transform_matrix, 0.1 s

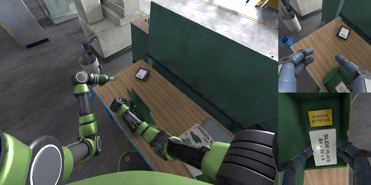R 451 78 938, 0 0 -100, -59 80 0, 51, tips 0 -34 145, 12 34 146, -12 34 146. L 616 216 1165, 63 -12 -76, -11 -99 7, 51, tips 0 35 145, 12 -34 147, -12 -34 146. Base. Head 0 58. Camera 102 1 1804, 53 0 -85, 0 -100 0
right matrix: -0.804 -0.594 0.000 0.451 -0.594 0.804 0.003 0.078 -0.001 0.003 -1.000 0.938; gripper: 0.051; thumb: 0.000 -0.034 0.145; index: 0.012 0.034 0.146; middle: -0.012 0.034 0.146
left matrix: 0.766 -0.107 0.634 0.616 -0.038 -0.992 -0.121 0.216 0.642 0.069 -0.764 1.165; gripper: 0.051; thumb: 0.000 0.035 0.145; index: 0.012 -0.034 0.147; middle: -0.012 -0.034 0.146
base: 0.000 0.000 0.000
head: 0.000 1.012

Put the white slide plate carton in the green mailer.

right matrix: -0.804 -0.594 0.000 0.456 -0.594 0.804 0.003 0.079 -0.002 0.003 -1.000 0.928; gripper: 0.036; thumb: 0.000 -0.019 0.142; index: 0.012 0.021 0.144; middle: -0.012 0.021 0.144
left matrix: 0.766 -0.107 0.634 0.617 -0.038 -0.992 -0.121 0.217 0.641 0.068 -0.764 1.164; index: 0.012 -0.034 0.146; middle: -0.012 -0.034 0.147
head: -0.002 1.013
